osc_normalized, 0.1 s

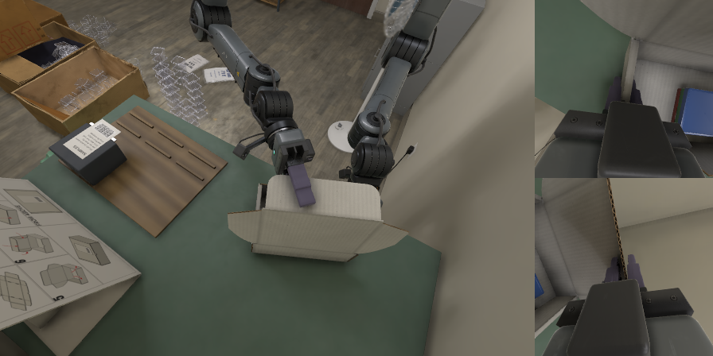R 569 -39 1066, 92 36 -13, 14 0 99, 16. L 548 110 864, 53 1 -85, 2 -100 0, 13. Base. Camera 770 -116 1457, -52 2 -85, -10 99 8

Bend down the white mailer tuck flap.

[0.019, 0.002, 0.018, 0.005, 0.108, 0.002, 0.14, 0.000, 0.000, 0.000, 0.000, 0.000, 0.000, 0.91, 0.000, 0.000, 0.000]
